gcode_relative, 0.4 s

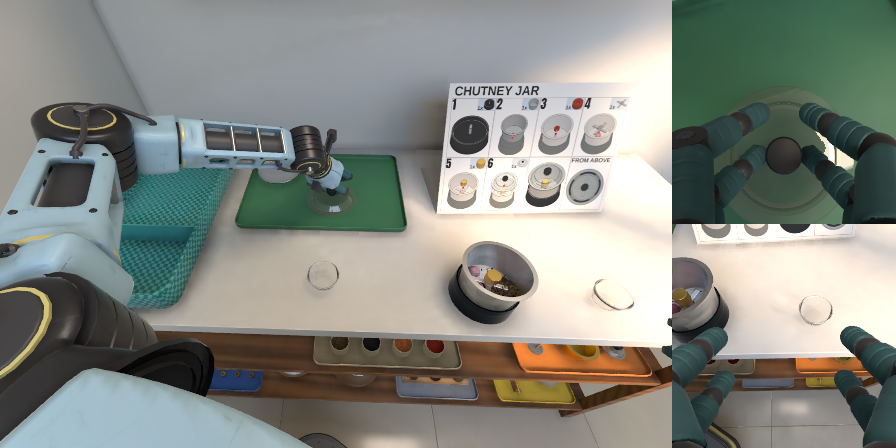R 479 -280 184, 67 38 -64, 50 -87 0, 78, tips 18 -47 131, 19 47 131, -19 47 131, -19 -47 131. L 604 359 55, 57 10 -81, 18 -98 1, 20, tips 19 18 131, 19 -18 131, -19 -20 132, -19 20 132. Base. Head 32 48. Camera 119 42 544, 56 36 -74, 54 -84 0

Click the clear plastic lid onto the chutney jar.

T2 G91 G1 X-7.4 Y-45.6 Z40.5 A0.0 B0.1 C-3.7 S20.2
T2 M100 (middle) 0.0 2.2 -0.2
T2 M100 (ring) 0.0 -1.1 -0.1
